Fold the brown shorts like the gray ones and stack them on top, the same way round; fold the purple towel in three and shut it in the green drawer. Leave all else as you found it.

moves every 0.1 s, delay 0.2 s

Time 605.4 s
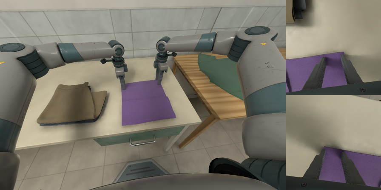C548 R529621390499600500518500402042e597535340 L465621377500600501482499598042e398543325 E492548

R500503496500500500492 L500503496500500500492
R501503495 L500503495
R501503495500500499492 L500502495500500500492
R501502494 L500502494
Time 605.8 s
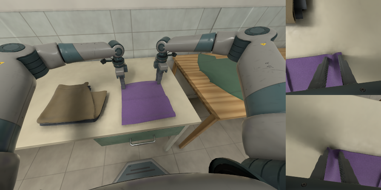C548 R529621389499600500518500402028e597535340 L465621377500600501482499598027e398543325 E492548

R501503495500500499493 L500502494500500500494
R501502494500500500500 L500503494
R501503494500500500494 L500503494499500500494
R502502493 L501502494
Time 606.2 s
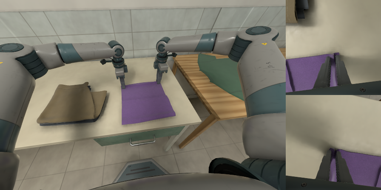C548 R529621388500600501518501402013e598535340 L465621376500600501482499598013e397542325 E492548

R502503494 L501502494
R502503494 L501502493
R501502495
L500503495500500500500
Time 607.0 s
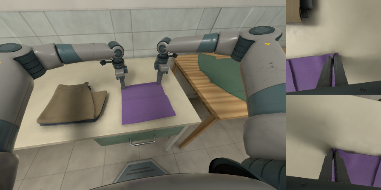C548 R530621386500600501518501402007e599535339 L466621374500600501482499598006e396542324 E492548

R501492496501500500500 L500491496500500501500
R501486495502500500500 L501485495501500501500
R501480494503500500500 L501480494503500501500
R502478492505500501500 L501478492505501501500
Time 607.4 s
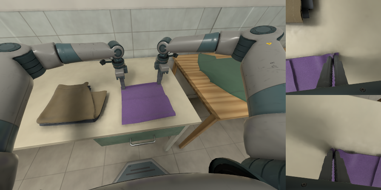C549 R530619385500600501518501402006e600534338 L466619373500600501482499598006e396541324 E492548

R502478490507501501500 L501479491507501501500
R502480488509501502500 L501480490509501502500
R502480488510501502500 L502481489510501502500
R502482487510501502500 L502483488510501502500
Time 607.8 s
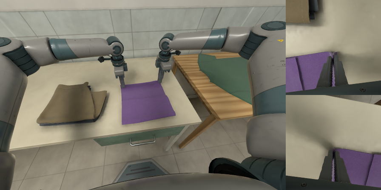C548 R531613383499600508517509402006e604530335 L466612371499600508483492598006e394536322 E492548

R502484487510501502500e514488489 L502485488510501502500
R502487488510501501500 L501487489510501502500e494486494
R501489488510500501500 L501489490510500502500
R501491489509500501500 L501490491509500501500
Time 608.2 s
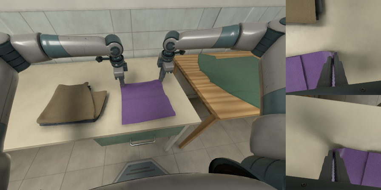C548 R531607379497598520516520403006e610526331 L467607367497598520484480597006e392532321 E492548

R501492490508500502500 L502492491509500501500
R501494491507500502500 L501494492508500501500
R501495492506500502500 L501496493506500501500
R500497494505500501500 L500497495504500501500
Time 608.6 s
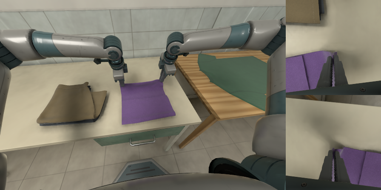C548 R532605376495595530515531406006e614525329 L467605365495595531485469594006e391528319 E492548

hold
hold
hold
hold
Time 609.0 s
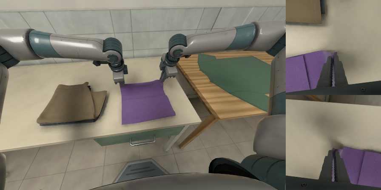C548 R532604375494594533515534407006e615525328 L468604364494594533485467593006e390528319 E492548

B496500500
B485500500
B469500500
B455500500
B445500500
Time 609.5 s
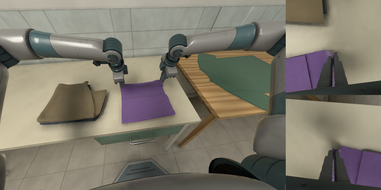C549 R532605374494594533515533407006e616524325 L468605363495595532485467593006e391527317 E492548

L500498498501500500500 B442500499
B446500499
B455500500
B468500500
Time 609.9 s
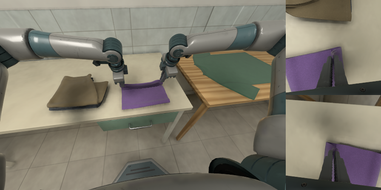C548 R532604375494594534515534407006e615525329 L468604364494594533485466593006e390528320 E492548

B484501500
hold
L499501501
hold
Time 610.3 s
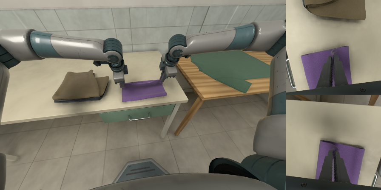C548 R532604376494594533515534407006e615525329 L468604365494594533485466593006e390528320 E492548

hold
hold
hold
hold
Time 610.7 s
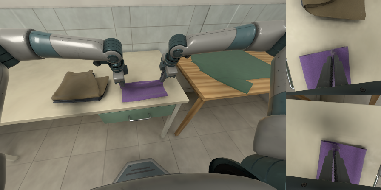C548 R532604375494594533515534407006e615525328 L468604364494594533485466593006e390528319 E492548

hold
hold
hold
R500499498502500500500 L500500498502500500500
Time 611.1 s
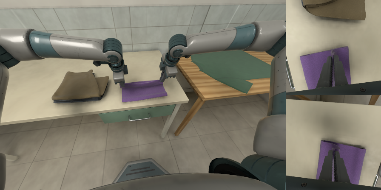C548 R532605375494594533515534407006e615525327 L468605364494594533485467593006e391528319 E492548

R500500497504500501500 L500500497504500500500
R501502496506500501500 L500502496506500501500
R501502495507500501500 L501502496507500501500
R501503494508500501500 L501503495508500502500
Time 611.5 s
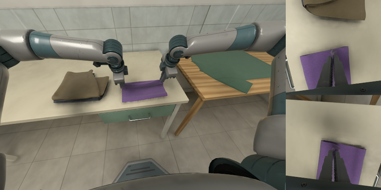C548 R532605374494593536515537408006e616525327 L468605364494593536485464592006e390528319 E492548

R501503494508500501500 L501503495508500502500
R501504494509500501500 L501504495509501502500
R501505494510500501500 L501505495510501502500
R501506493511500501500 L500506494511500502500
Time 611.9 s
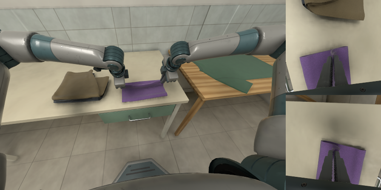C548 R532606373493589544514545412006e618527326 L468606362493589544486455588006e391528319 E492548

R501506493511500502500 L501507493511500501500
R501506493511500502500 L501507494511500501500
R501506493511501502500 L501507494511500502500
R501507493511501502500 L501507494511500502500
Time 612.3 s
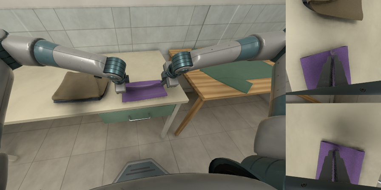C548 R533608371491583555513555418006e620531326 L469608361491583555487445582006e392530321 E492548

R500508493510500502500e502513502 L501507494510500502500
R501508494510500502500 L501508494510500502500
R500507494509500501500 L500507494510500501500e510509506
R500507495509500501500 L500507494509500501500
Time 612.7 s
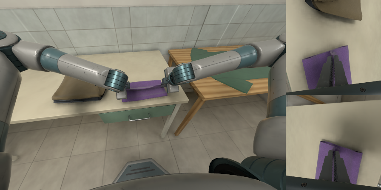C548 R533611369490576564512565425006e621535326 L469611359490576564488435575006e396533323 E492548

R500507495508500501500 L501507494508500501500
R500507495508500501500 L500507495507500501500
R500506496507500501500 L501506496506500501500
hold
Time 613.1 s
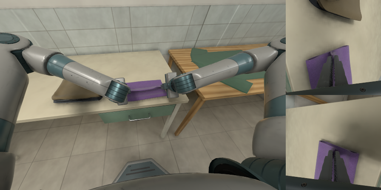C548 R533613368489570571511571431006e621540327 L469613358489570571489428569006e399536325 E492548

hold
hold
R500499499 L499499498501500500500
hold
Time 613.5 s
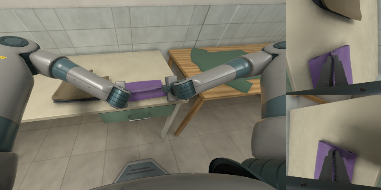C548 R533615368489567573510574434006e620542328 L469614357489567573489426567006e400538326 E492548

hold
L500500499
hold
R500499498 L500500498
R500500496499500500500 L499500496498500500500
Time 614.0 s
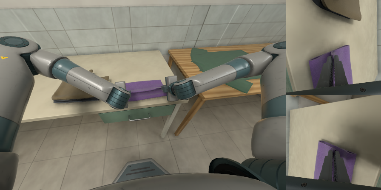C548 R534615368489567573510574434006e621542328 L469614357489567573489426566006e401538326 E492548

R500500494497500500500 L499500495497500500500
R500500494496500500500 L500500494496500500500
R500499495495500499500 L500500495495500499500
R499499496495500499500 L500500496495500499500
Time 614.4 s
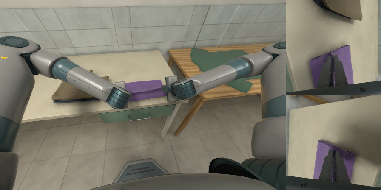C548 R534615367489568572510573433006e621542327 L469615356489568572490427568006e400538326 E492548

R499498499495500499517 L499498500495500499517
R498495503495500499500 L499495503495500499500
R499492507496500499523 L499492507496501499532
R498490508 L498490509
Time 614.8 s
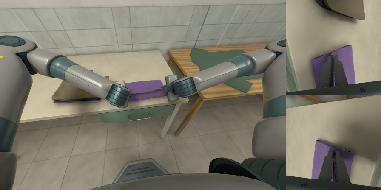C548 R534615366489572568511569429023e621540327 L469615356489572568489431572023e399536325 E492548

R498490508499500500513 L498491509499500500513
R498490508 L498491508
R498492506 L499493506
R499495504
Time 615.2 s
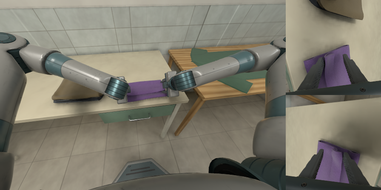C548 R533612369490574566511567427056e621537327 L469612359490574566489433574056e397534324 E492548

L499497501
hold
hold
hold
